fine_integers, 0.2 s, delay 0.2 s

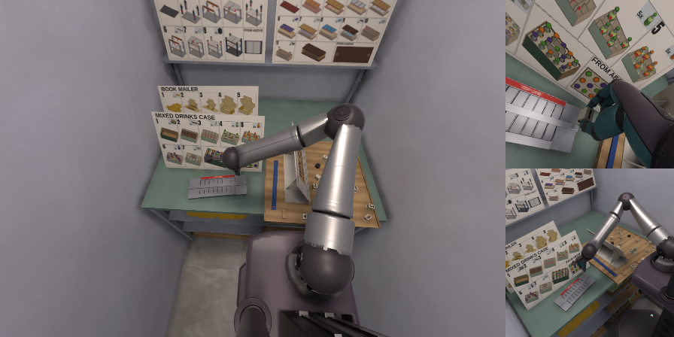R 463 247 112, -12 -3 -99, 99 -4 -12, 9, tips 15 31 124, 16 64 125, 6 45 63, -10 43 56, -22 42 51. Base. Head 3 57. Camera 13 158 842, 54 3 -84, 5 -100 0
46283,24655,11204,-22177,-21292,1711,863,1492,3072,12398,1563,6410,12502,647,4459,6302,-1048,4252,5561,-2198,4153,5070,0,0,0,485,10010

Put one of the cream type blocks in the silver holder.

46162,30514,7723,-20758,-22796,1870,0,1655,4776,11859,1806,4731,11962,646,4462,6295,-1071,4280,5530,-2154,4149,5067,-15,19,1,479,10007
